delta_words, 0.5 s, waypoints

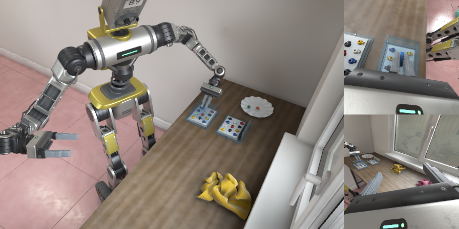R -310 726 639, 100 7 7, 9 -36 -93, 110. L 218 1005 1191, -39 66 -64, -86 0 51, 11. Base. Camera 1821, 3 67 74, 100 -4 0

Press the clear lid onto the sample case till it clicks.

R right 0 L down 15 away 6 tipaway 1 close 11 B500500500
